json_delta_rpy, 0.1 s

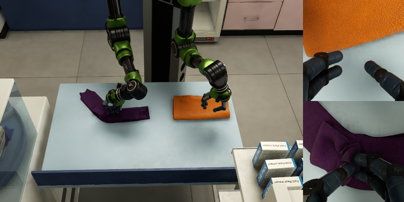R 458 22 164, 0 -34 -94, -48 82 -30, 0, tips 0 -4 146, 12 7 146, -12 7 146. L 249 450 241, 0 -26 -97, -17 95 -25, 30, tips 0 24 146, 12 -23 147, -12 -23 147. Base. Camera 1238 735 1433, -56 -34 -76, -53 85 0

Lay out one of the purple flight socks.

{"right": {"position": {"x": 0.1, "y": 2.3, "z": 2.4}, "thumb": {"thumb_x": 0.0, "thumb_y": -1.9, "thumb_z": 1.9}, "middle": {"middle_x": 0.0, "middle_y": 1.4, "middle_z": 0.9}}}
